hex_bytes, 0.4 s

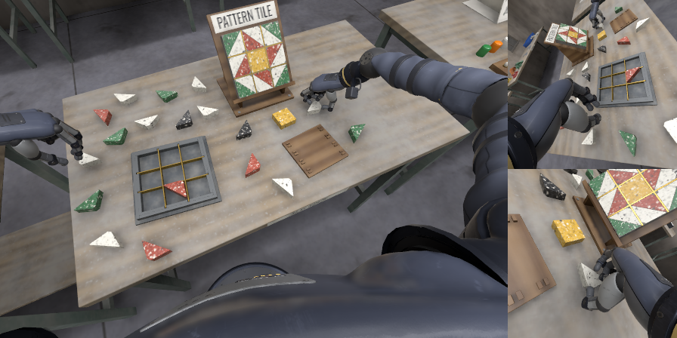R 210 596 565, 0 100 0, -88 0 47, 20, tips 17 22 106, 17 72 107, 6 43 74, -10 40 66, -21 39 59. L -390 421 260, 0 100 0, -72 0 -70, 12, tips 16 -34 124, 24 -60 126, 7 -60 125, -10 -40 66, -21 -39 60. Base. Camera 611, 0 88 48, 100 0 0

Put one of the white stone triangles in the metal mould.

7FF80280F800800800D7180F83D7FD80F7C47FF80080D80B800800800800800800800800800800800800E12800800800800800800800800800800800800800800800800800800
